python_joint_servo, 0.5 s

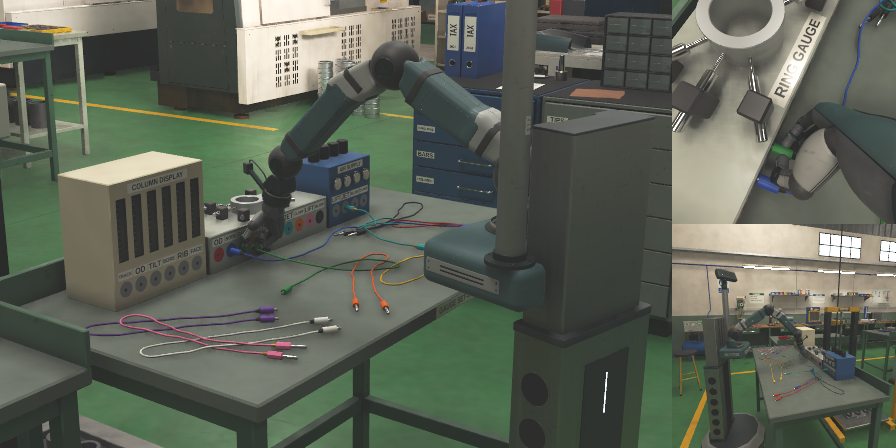R joints -17 50 86 27 109, 672 218 31, 23 67 -71, 16 -74 -65, 3, tips 15 34 106, 18 58 108, 6 45 62. Torso joints 665. Base. Camera -1197 1535 767, 73 -62 -28, -65 -76 0
arm.servo_j([-0.301, 0.872, 1.505, 0.464, 1.901])
arm.gripper.move(0.003)
arm.move_thumb(0.015, 0.034, 0.106)
arm.move_index(0.018, 0.058, 0.108)
arm.move_middle(0.006, 0.045, 0.062)
torso.move(0.665)
base.move(0.000, 0.000, 0.000)

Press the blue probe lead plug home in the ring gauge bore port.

arm.servo_j([-0.303, 0.872, 1.507, 0.466, 1.900])
arm.gripper.move(0.013)
arm.move_thumb(0.017, 0.027, 0.106)
arm.move_index(0.018, 0.066, 0.108)
arm.move_middle(0.006, 0.043, 0.073)
